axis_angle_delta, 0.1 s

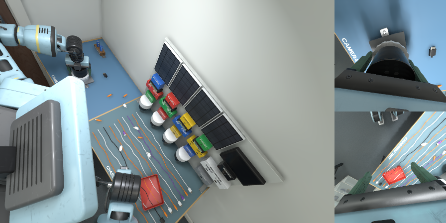R 430 -46 249, 0 0 -100, 0 100 0, 110. L 143 592 61, -1 1 -100, 99 15 0, 93. Base. Camera 385 -59 940, 29 45 -84, 95 -2 32

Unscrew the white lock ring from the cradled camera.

right position: 0.0 0.0 0.0
left position: 0.0 0.1 0.2; rotation: 0.02 -0.03 1.00 25.3; gripper: 8.2
base: 0.0 0.0 0.0
